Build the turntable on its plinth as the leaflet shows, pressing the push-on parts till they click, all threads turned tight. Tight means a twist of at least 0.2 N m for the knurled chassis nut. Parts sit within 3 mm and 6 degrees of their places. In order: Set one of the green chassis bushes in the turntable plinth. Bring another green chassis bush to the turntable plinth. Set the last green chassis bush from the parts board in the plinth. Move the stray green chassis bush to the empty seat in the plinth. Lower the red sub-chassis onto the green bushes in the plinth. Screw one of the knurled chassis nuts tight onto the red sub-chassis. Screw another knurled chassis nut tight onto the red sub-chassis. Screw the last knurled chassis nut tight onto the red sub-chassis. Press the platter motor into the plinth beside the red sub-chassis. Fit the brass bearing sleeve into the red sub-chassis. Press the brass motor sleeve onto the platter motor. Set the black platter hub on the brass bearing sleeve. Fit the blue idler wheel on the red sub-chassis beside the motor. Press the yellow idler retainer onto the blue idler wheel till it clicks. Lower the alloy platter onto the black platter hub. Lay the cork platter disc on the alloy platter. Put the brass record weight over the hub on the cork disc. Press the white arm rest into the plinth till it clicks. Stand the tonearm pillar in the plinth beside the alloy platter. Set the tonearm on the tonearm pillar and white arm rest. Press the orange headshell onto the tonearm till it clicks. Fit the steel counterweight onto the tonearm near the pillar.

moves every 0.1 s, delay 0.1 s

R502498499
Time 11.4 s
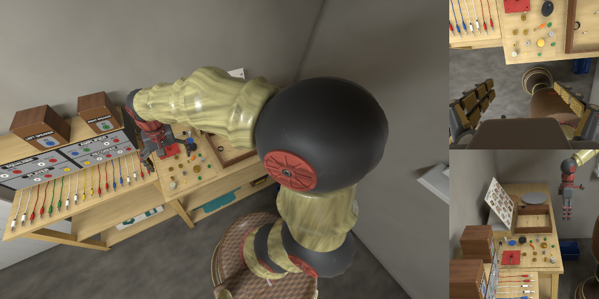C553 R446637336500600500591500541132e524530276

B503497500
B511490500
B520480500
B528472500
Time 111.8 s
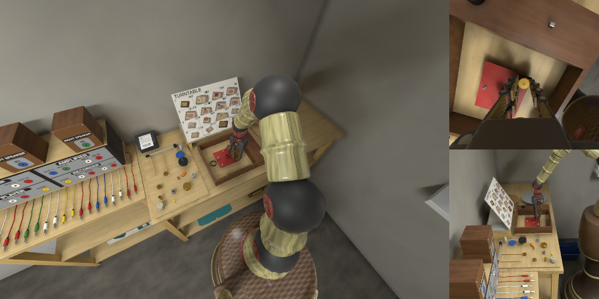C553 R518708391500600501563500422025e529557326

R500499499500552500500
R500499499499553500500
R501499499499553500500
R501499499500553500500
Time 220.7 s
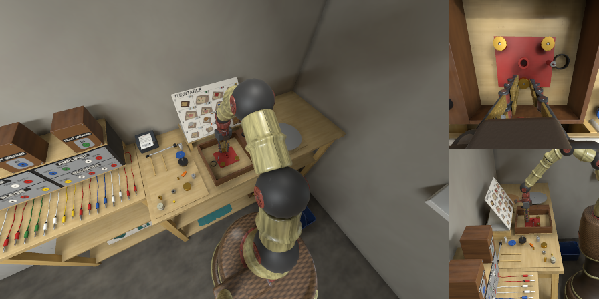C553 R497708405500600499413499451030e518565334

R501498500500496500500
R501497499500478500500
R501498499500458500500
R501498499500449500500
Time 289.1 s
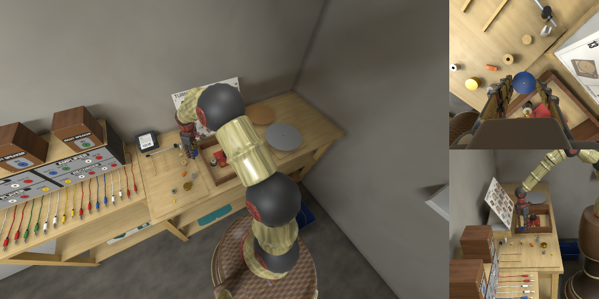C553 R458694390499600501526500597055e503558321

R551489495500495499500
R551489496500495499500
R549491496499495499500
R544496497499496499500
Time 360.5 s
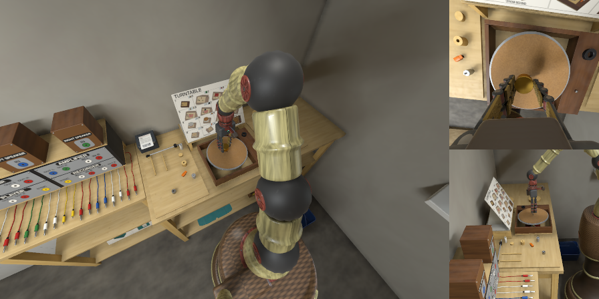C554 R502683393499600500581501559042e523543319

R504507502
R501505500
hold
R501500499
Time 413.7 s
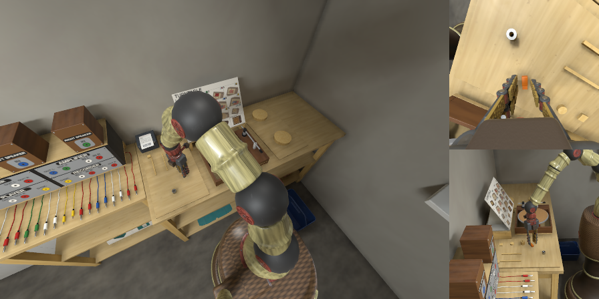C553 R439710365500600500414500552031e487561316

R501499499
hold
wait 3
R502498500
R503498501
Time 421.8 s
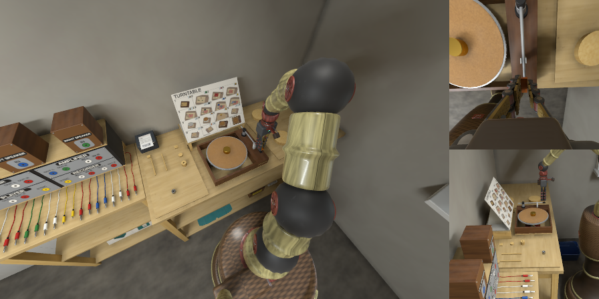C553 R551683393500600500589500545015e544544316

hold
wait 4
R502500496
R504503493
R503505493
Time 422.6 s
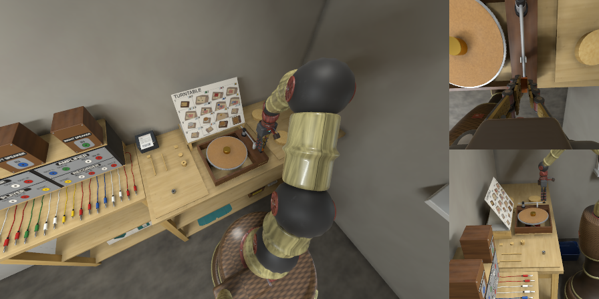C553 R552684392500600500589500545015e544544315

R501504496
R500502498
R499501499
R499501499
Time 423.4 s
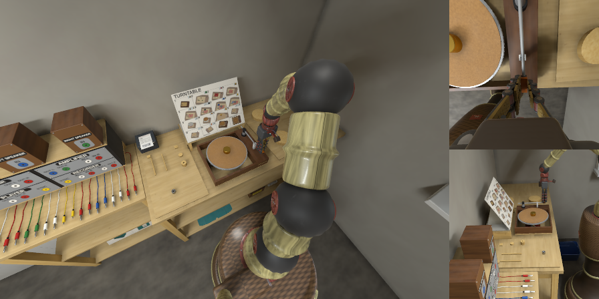C553 R553687392500600500589500545015e545545317

R499499498500500500525
R500500498500500501500
R501500499499502507500
R502499499498505514500
R504500499497508521500
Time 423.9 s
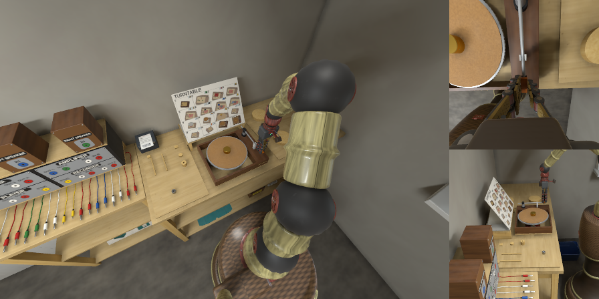C553 R553687392490599498590510542017e549546318

R505501499497510527500
R505503499497511532500
R504504499496512536500
R502504499496513538500
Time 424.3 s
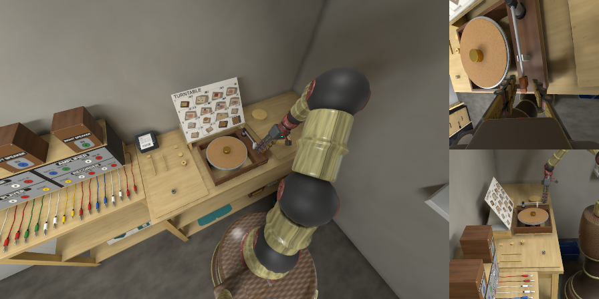C553 R555689392447585497581552526040e565555326

R501504499496514538500
R499504498496514538500
R498504497496513537500
R498503497496512534500
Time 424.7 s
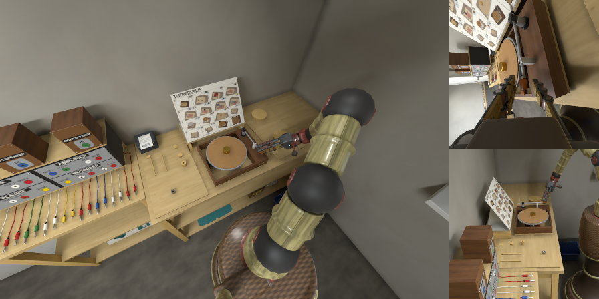C553 R554691392410544507544589509040e584576335

R498502498497511530500
R498501498498509525500
R498501497498506519500
R498500497498504512500
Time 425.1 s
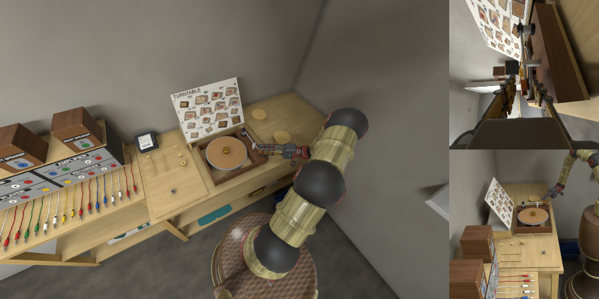C553 R554693391402509518510600501040e594593339

R498499498499503507500
Re505507507
R499499498500500501500
hold
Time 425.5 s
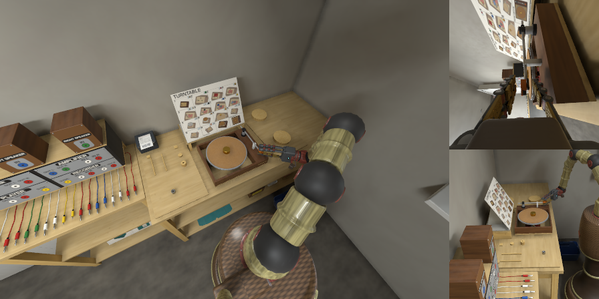C553 R554693391402503520503600499040e596596341

hold
R499500498
R499501497
hold
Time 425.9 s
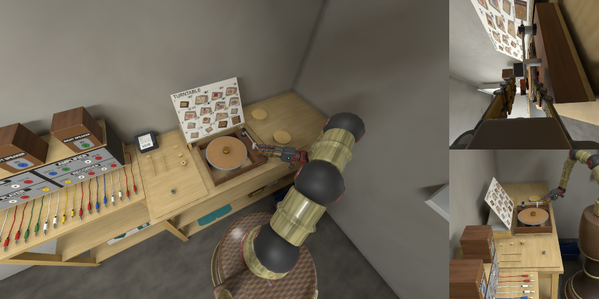C553 R554693391402503520503600499040e596597341

hold
hold
R500498498500500500460
hold
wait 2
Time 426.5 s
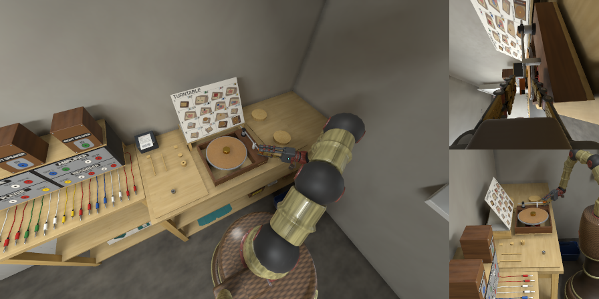C553 R554693391402503520503600499040e596597341

hold
hold
hold
hold
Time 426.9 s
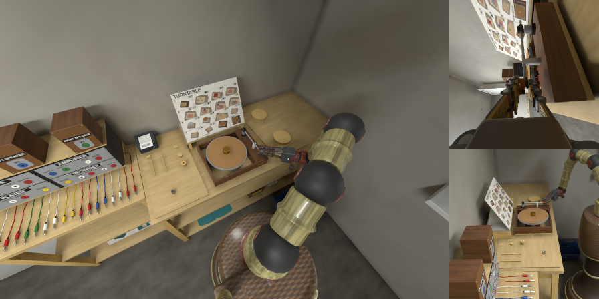C553 R554693391402503520503600499019e596597341

R499499499
hold
hold
hold
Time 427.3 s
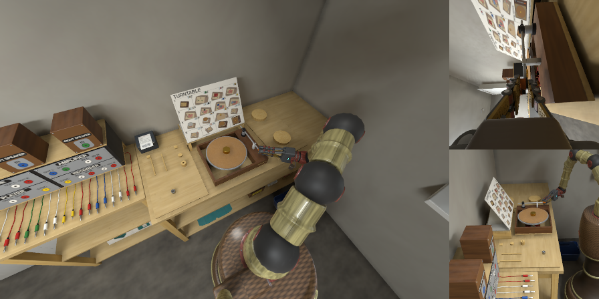C553 R554693391402503520503600500017e596597341

hold
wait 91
R500499499500500499521
hold
hold
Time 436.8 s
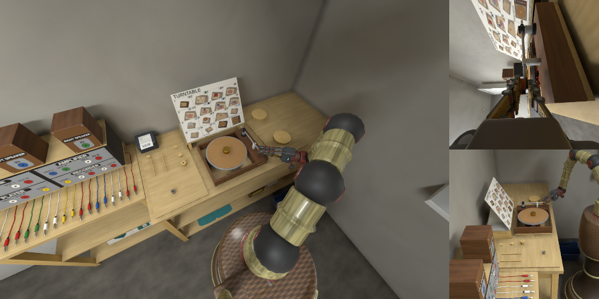C553 R554693391402503520503600500017e596597341

hold
hold
R499498498
hold
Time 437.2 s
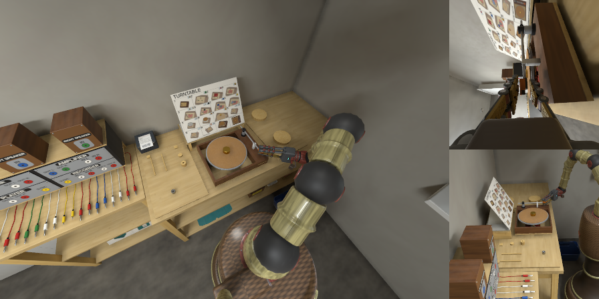C553 R554694391402503520503600500036e596597341

hold
R503498498
R513498496500500498500
R523494494499500495500
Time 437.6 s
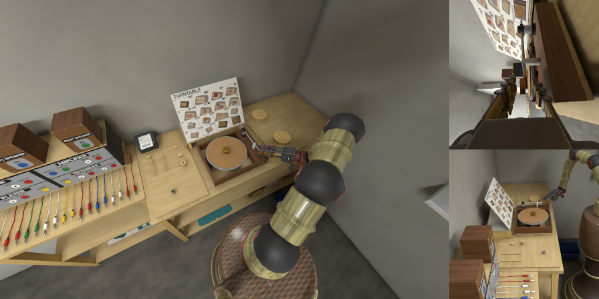C553 R555693390402504520504600500038e597596340

R528481493499500491500
R520470491499500487500
R494467489498499482500
R468473488497499479500
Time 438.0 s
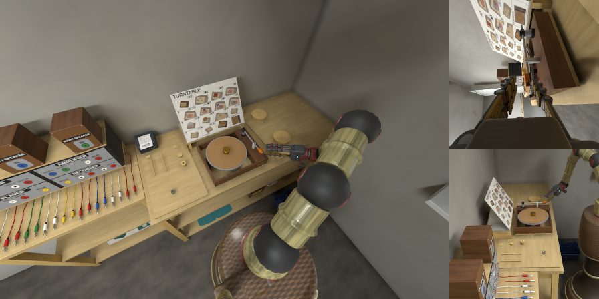C554 R564685388404519521519598498038e593578330

R453484487497499477500
R449494486497498476500
R449498485497498476500
R450499485496498477500
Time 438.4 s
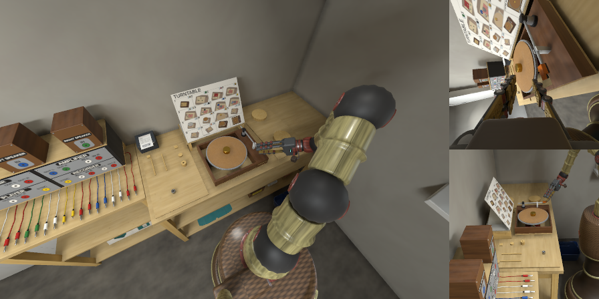C553 R545680383416552518552585494038e571554320

R450499485496498477500
R449499485496498476500
R449499485496498476500
R449499485496498477500
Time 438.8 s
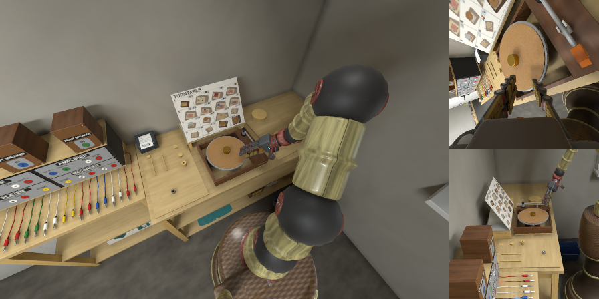C553 R523681376440579512579561492038e547541306

R450499485496497477500
R451499486496497477500
R452499486496498479500
R453499486496498481500
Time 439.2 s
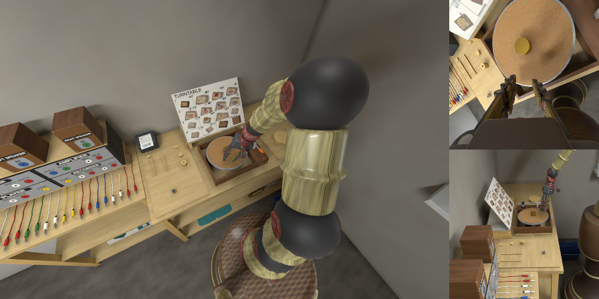C553 R501681371471596506595529493038e531535300

R453500484496499482500
R452500483497499485500
R451501481500499490500
R452502479503499494500
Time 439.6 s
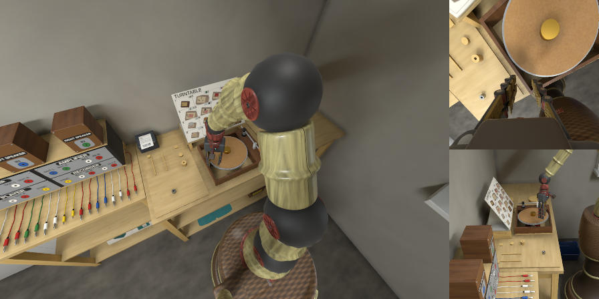C553 R480681363497600502600504494038e517536299

R453503478508499498500
R454504477513498501500
R457504476516498502500
R458505475518497502500
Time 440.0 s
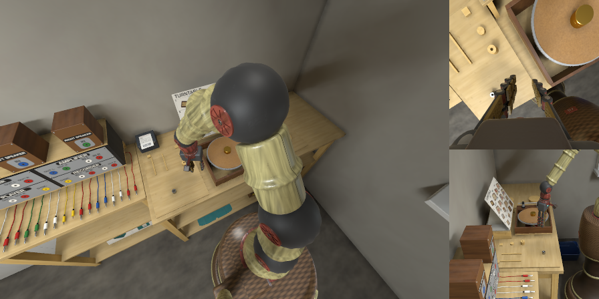C553 R459683354501599517600500497038e508537292

R458507475518497502500
R458510475518497501500
R462516476519497501500
R466522479520498501500
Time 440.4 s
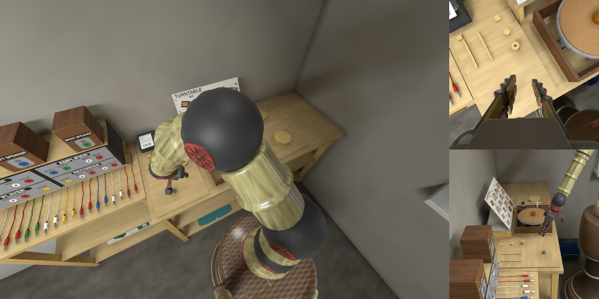C553 R440688343499590543600501502038e496544284

R475529484520498501500
R484534491519497501500
R494531496516497500500
R501522500514498500500
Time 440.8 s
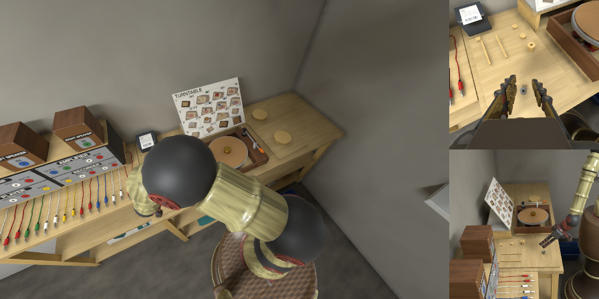C553 R429701337496574567600500506038e481560278

R504512501510499500500
R504506501506500501500
R503503501
R503502500501500500500
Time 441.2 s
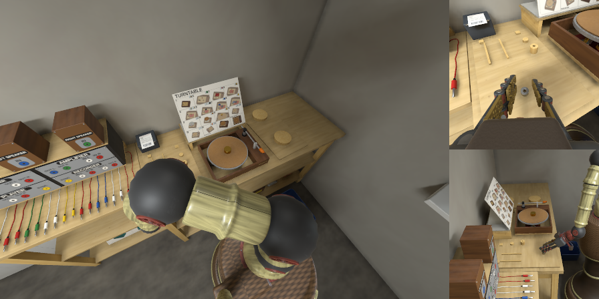C553 R429706338495564576600500507038e476567277

hold
Re507505500
hold
hold
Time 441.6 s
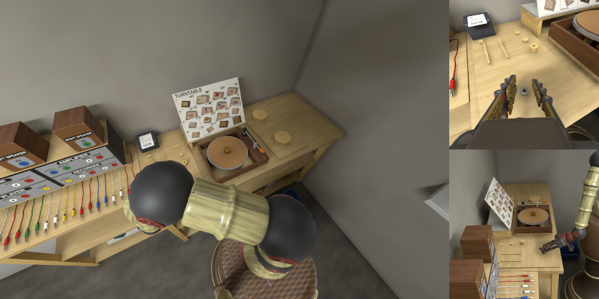C553 R429707338495564577600500507038e477568276

Re503503501
hold
R502501499
R501506498
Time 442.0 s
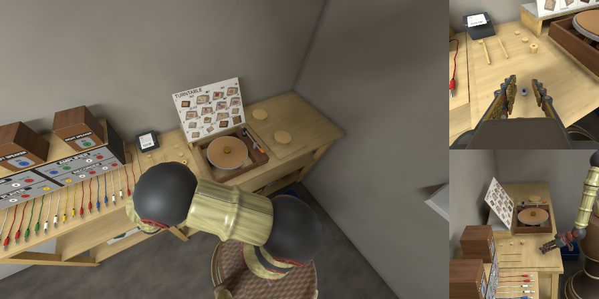C553 R429707338495564576600500507038e477569276

R501510497499499500500
R500511498
R502509499
R502506499
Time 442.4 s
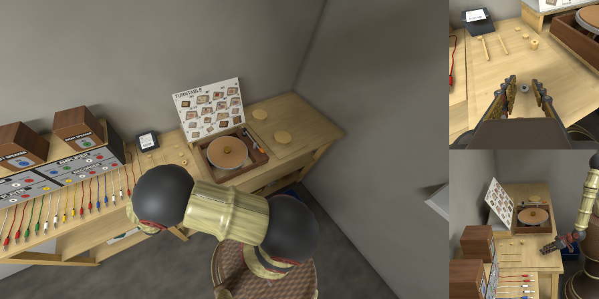C553 R429712337495565576600500507038e475572276

R501502500
R501500500
hold
R501499499
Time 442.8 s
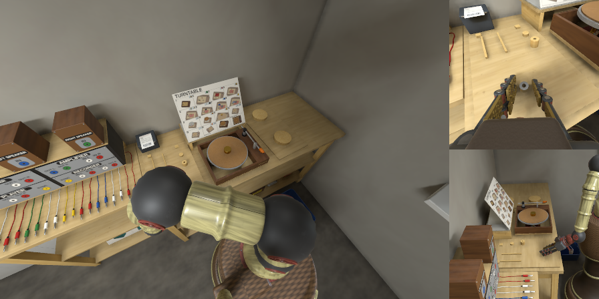C553 R429714337495565576600500507038e475573277

hold
hold
R501499499500500500474
hold
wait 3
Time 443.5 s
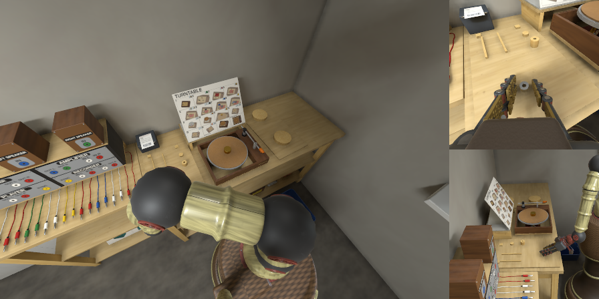C553 R429714337494565576600500507034e474573276

R502499500500500500500
hold
R502498500
hold
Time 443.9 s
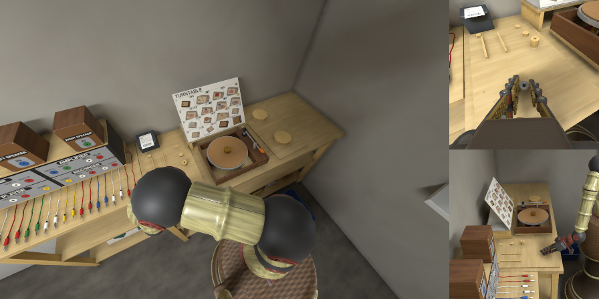C553 R429714337494565576600500507022e475573277

hold
hold
hold
hold
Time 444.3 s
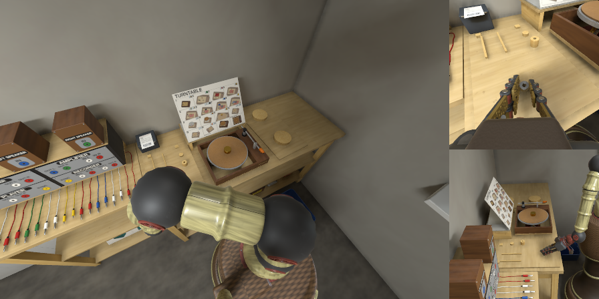C553 R429714337495565576600500507022e475573277

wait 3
R503498500
R503498501
hold
hold
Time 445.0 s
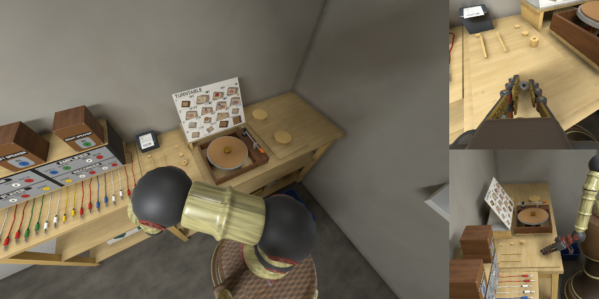C553 R430714337495565576600500507022e475573277

R501497500496500500500
R501496502490500500500
R502495504484501499500
R502496505480501498500
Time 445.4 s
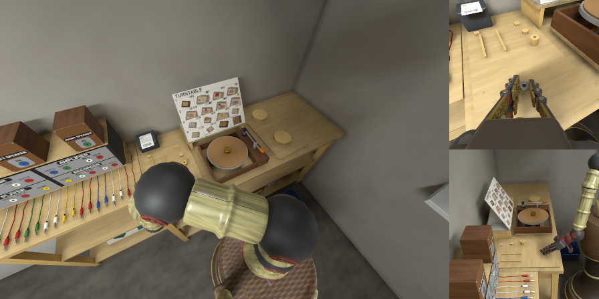C553 R430713338495572569600500507022e478568281

R500495506477500499500
R500495507475500499500
R500495507477500499500
R500497506480500499500
